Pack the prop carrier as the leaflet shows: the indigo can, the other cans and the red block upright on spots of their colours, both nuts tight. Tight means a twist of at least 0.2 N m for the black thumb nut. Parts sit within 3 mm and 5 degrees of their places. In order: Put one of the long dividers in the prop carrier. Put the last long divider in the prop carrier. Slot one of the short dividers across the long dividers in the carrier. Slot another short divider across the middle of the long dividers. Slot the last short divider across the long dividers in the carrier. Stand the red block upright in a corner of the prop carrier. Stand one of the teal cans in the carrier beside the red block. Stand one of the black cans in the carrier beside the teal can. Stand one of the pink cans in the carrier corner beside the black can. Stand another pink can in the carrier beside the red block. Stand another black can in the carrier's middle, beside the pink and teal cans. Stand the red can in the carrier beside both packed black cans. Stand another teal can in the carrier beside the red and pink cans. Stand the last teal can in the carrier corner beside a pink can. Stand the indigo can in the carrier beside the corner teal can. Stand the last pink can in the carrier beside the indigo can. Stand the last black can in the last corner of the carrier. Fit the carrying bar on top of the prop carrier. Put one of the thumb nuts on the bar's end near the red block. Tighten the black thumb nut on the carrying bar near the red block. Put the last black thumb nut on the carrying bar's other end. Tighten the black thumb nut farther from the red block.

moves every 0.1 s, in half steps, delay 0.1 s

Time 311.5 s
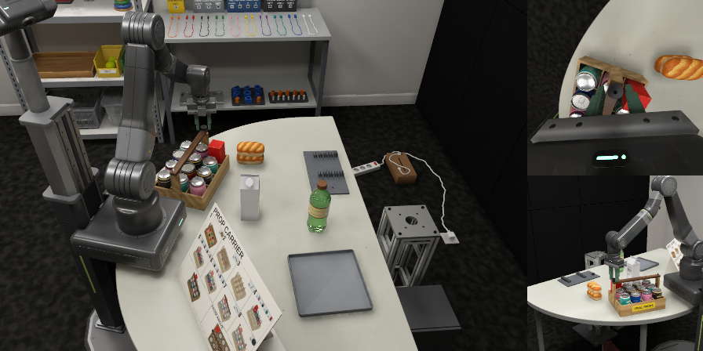C541 R441753616500600500595500532035e413627558

R501498497502392499500
R500498496500392500500
R499498498500392500500
R500500500500394500500
R501500497502394499500
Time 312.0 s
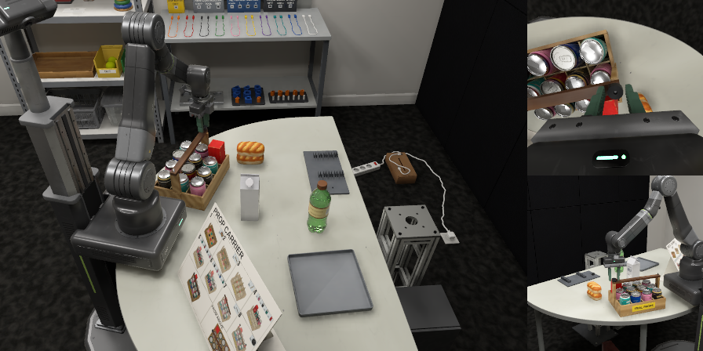C541 R441753616499600500522500597035e413627558

R501498497502392499500
R501498497502392499500
R499498498499392498500
R499500498499392498500
R499500498500400500482
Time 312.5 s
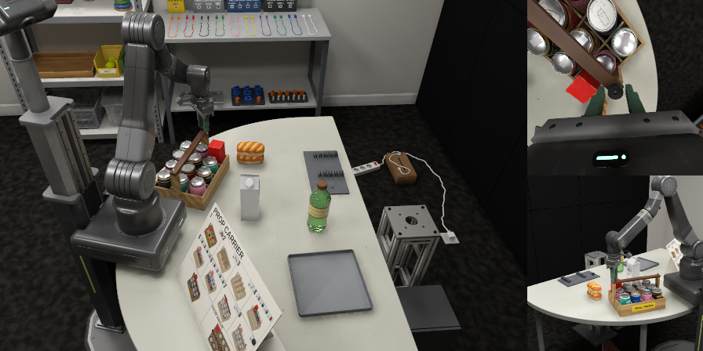C541 R441753616500600500429500570035e413627558

R501498497501432502500
R501498497500466500500
R501498497502488499500
hold
hold
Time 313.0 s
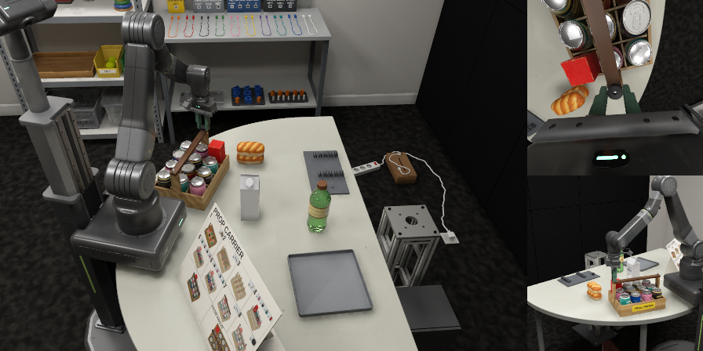C541 R441753616500600501410500543026e413627557

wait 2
R501500497500546500500
R501500497500592500500
R501500497498608501500
R501500497499610503500
R501500497501610502500
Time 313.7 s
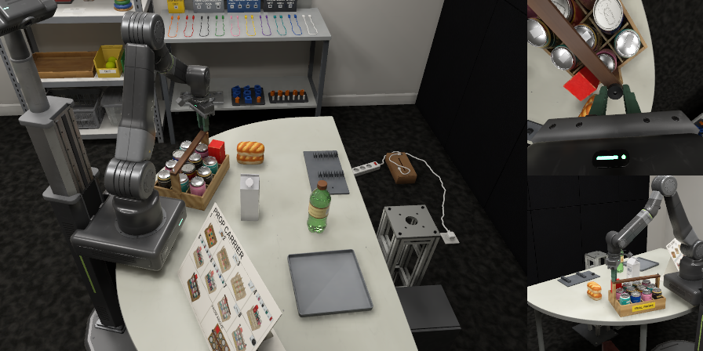C541 R441753616500600500453500589026e413627558

R501500497500610500500
R501500497500610500500
R501500497500610500500
R501500497500608500500
R501500497500608500500
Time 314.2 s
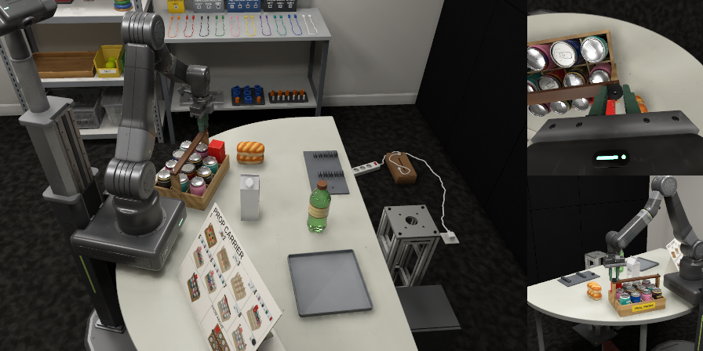C541 R441753616500600501561499579026e413627558

R501500497498610501500
R500500496499610503500
R500500496501610502500
R500500496501610502500
R500500496498610501500
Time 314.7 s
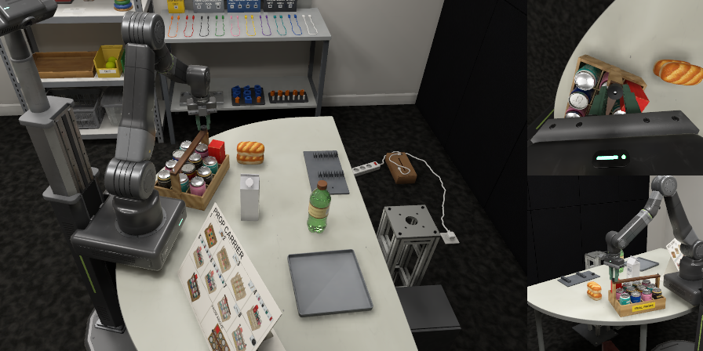C541 R441753616500600501600500498026e413627557

R500500496499610503500
R500500496499610503500
R500500496501610502500
R499500496501610502500
R499500496499610503500
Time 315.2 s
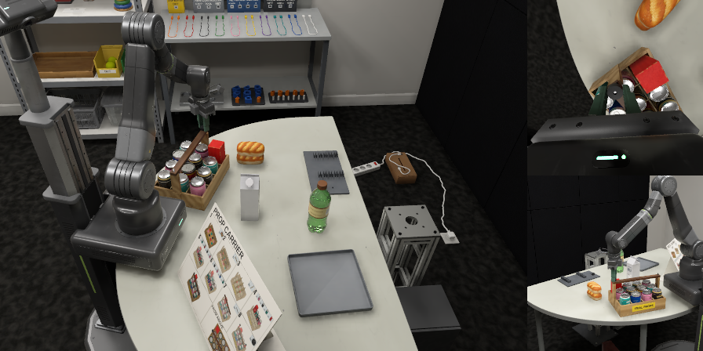C541 R441753616500600501550501413026e413627558

R499500496499610503500
R501500497500606500500
R503500497500580500500
R503500497500552500500
R501498497500494500500
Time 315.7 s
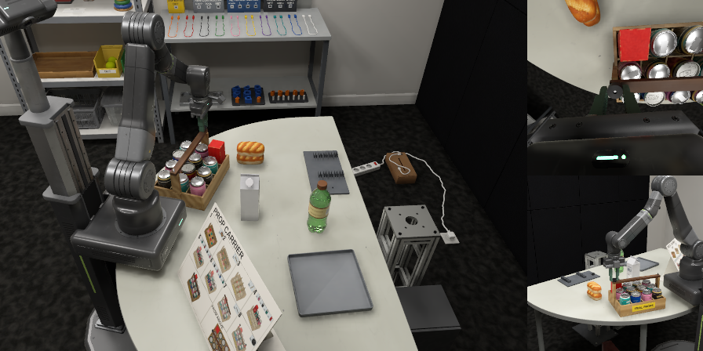C541 R441753616500600500462500407026e413627558

hold
hold
hold
hold
R499500498500526500500
R499500498500556500500
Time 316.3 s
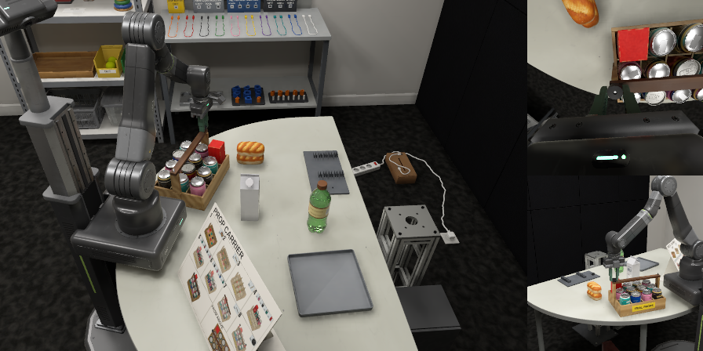C541 R441753616500600500465500406026e413627558

R499500498500570500500
R501500497500572500500
R500500496500572500500
R500500496500570500500
R499500496500570500500
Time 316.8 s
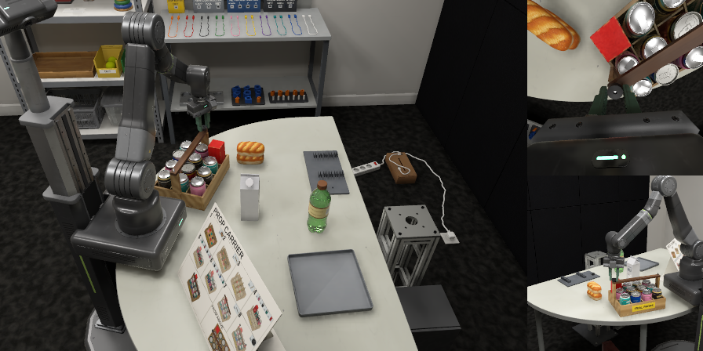C541 R441753616500600500419500442026e413627558

R499500496500566500500
R499500496500542500500
R499498496500516500500
hold
hold
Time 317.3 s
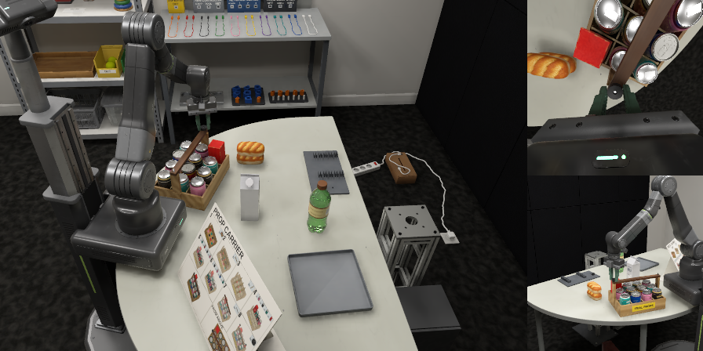C541 R441753616500600500403501476026e413627558

R499498496500500500514
hold
hold
hold
hold
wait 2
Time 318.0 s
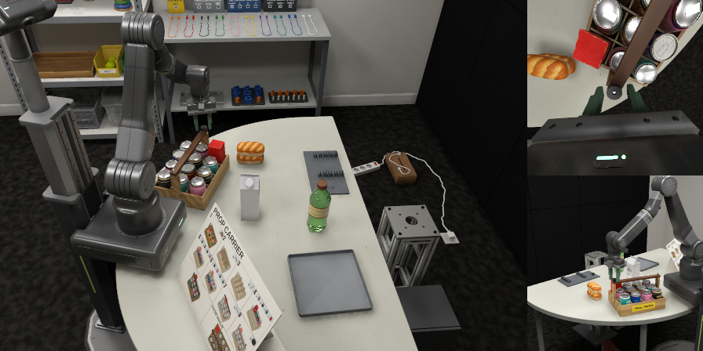C541 R441753616500600500403500476040e412627558

hold
R502488499
R501474497
R505460496501498502500
R511456494501496502500
R528466489500488500500
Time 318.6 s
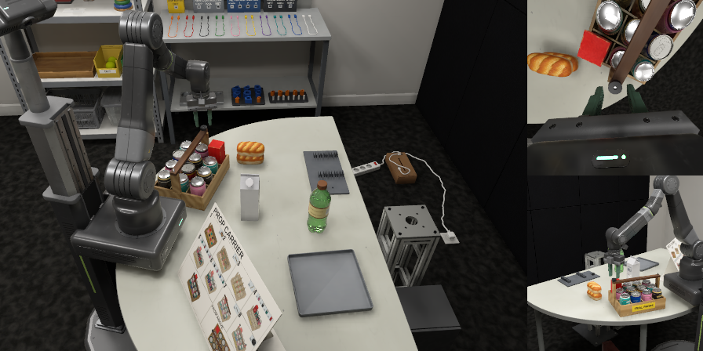C541 R442745616500600500404500474040e412625553

R548482484500478500500
R570502476500470500500
R587518470500462500500
R600528465500454500500
R607532462502452499500
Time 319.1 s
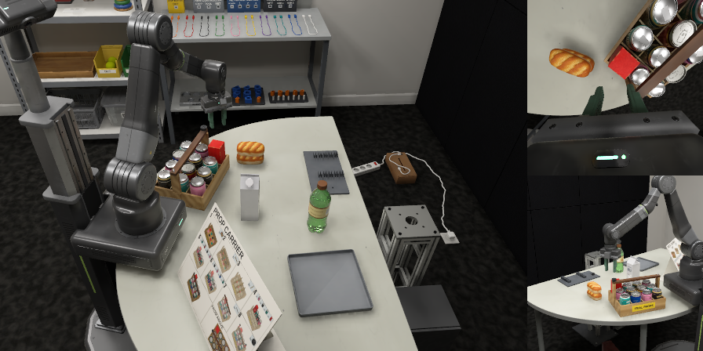C541 R461747609499600500416500446040e422626553

R609534461501450497500
R610534463499450498500
R610534463499450498500
R611534460500450500500
R609534461502448499500
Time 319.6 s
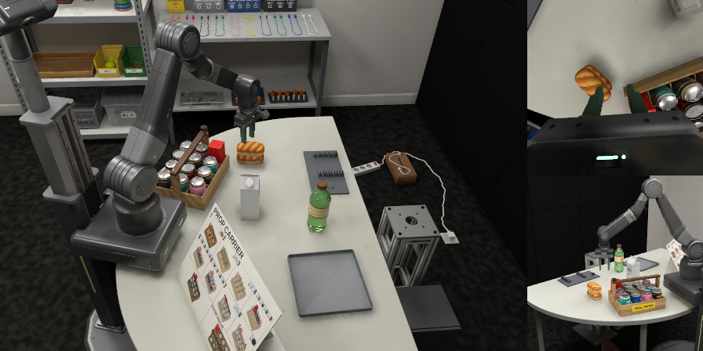C541 R492757599499600500449500414040e441634555

R609534461501448497500
R610534463499450498500
R610534463499450498500
R609534461501450497500
R607532462501450497500
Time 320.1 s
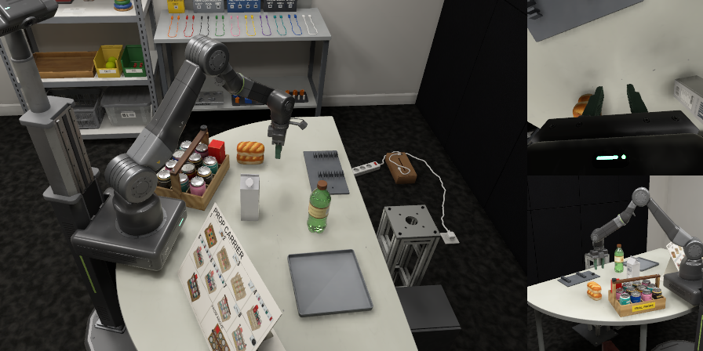C541 R522766589499600501495501400040e461647554

R608532464500450500500
R608534464500450500500
R604532463499452498500
R595530464501454497500
R581524472501462497500
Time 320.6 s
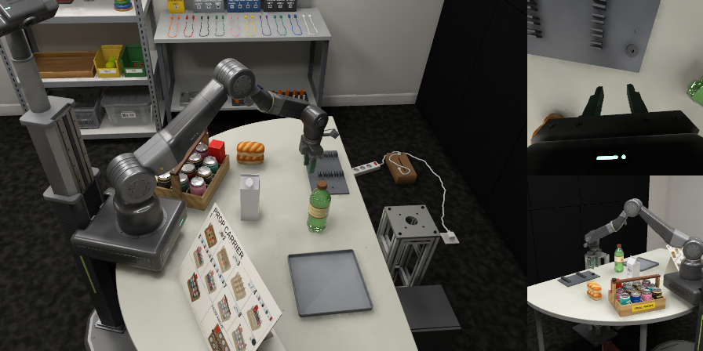C541 R551776579499600501540501408040e480665551

R564518478499470498500
R543510484499478498500
R524506489501488497500
R511502494
R502500499500498500500
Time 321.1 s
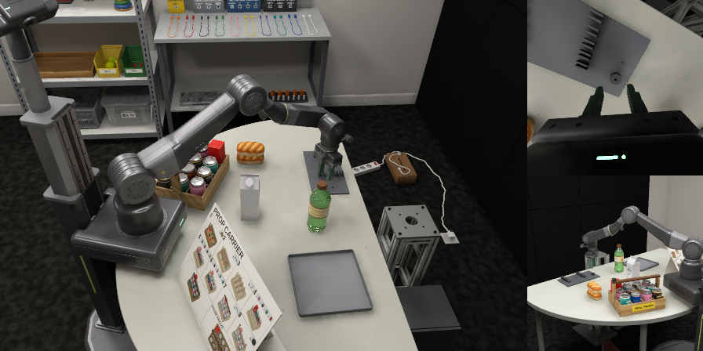C541 R562779576499600501555501417040e486674549

R498498501
hold
hold
hold
R496496500
hold
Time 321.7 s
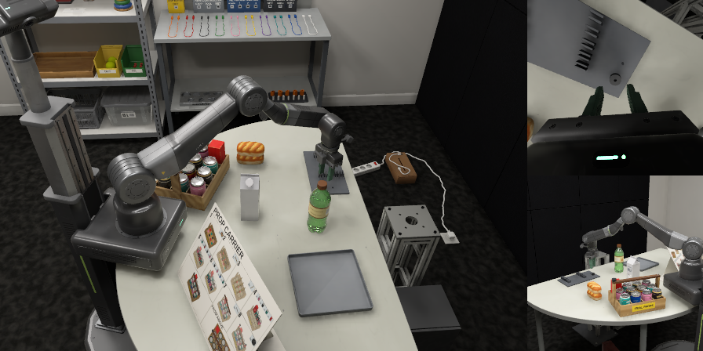C541 R562779576499600500556501417040e486674549

hold
hold
R497514499
R497532499
R498552501
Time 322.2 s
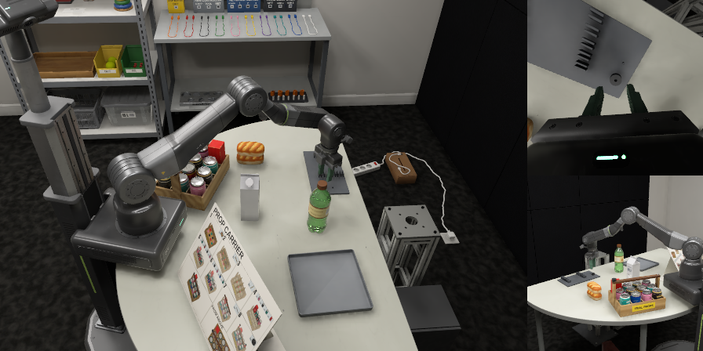C541 R562784576499600500556501417040e487676550

R498562501
R496554500
R497532499499498498479
R497514499
hold
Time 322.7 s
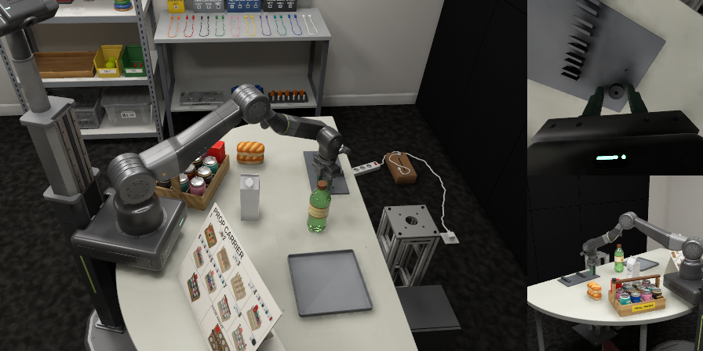C541 R562795576500600500556500417040e489684551

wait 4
R499498498
R499498498500500500490
hold
hold
R497486499
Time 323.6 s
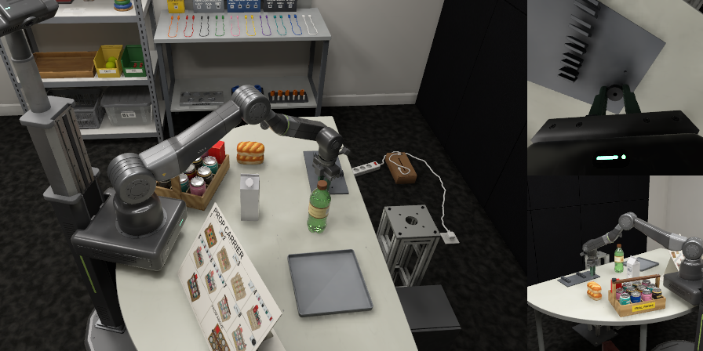C541 R562795576500600500556500417026e489684551

R497470499
R495446498
R489430498500496500500
R473424495500486500500
R454430492500476500500
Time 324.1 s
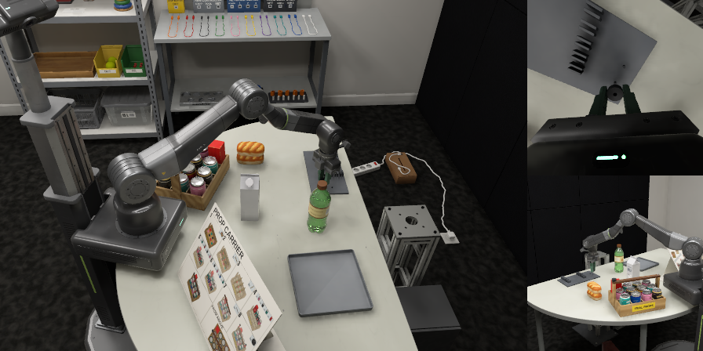C541 R560783576500600500559500419026e485672550

R430436486500464500500
R408446481501452502500
R392456479501444502500
R383466478500440500500
R378472477500436500500
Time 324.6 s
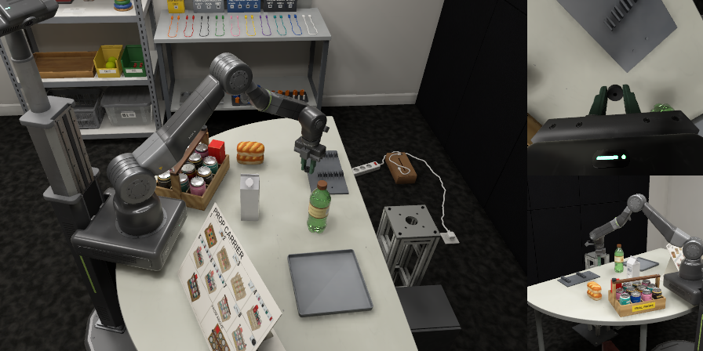C541 R534768571500600501589500455026e469648546

R378474477500436500500
R380474477498438501500
R380474477498438501500
R379474479501436502500
R380474477501436502500
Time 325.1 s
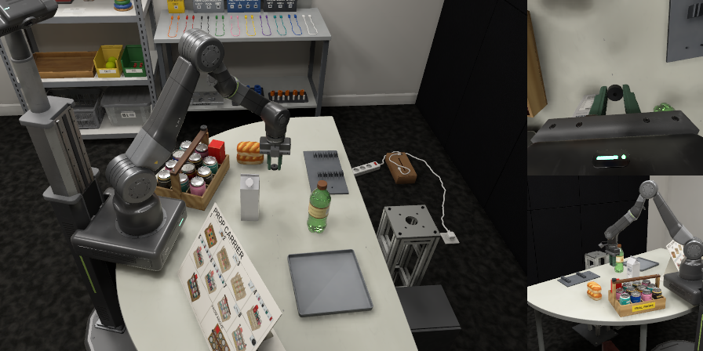C541 R502761565500600500599500514026e449630541

R380474477500438500500
R381474479500438500500
R381474479500438500500
R380474477501438502500
R380474477501436502500
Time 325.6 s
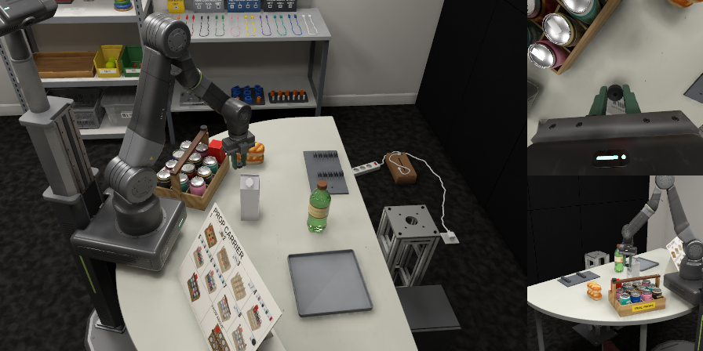C541 R469754560500600500574499567026e427618532

R380474477501436502500
R381474479501438502500
R383476478501438502500
R387476478500440500500
R397478481501446502500
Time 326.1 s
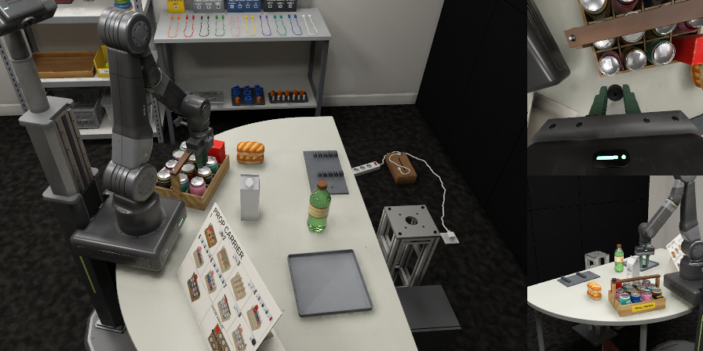C541 R440748554501600501528499596026e406610514

R415482485499456503500
R434486489499466503500
R457490493501476502500
R475494496501486502500
R489496500
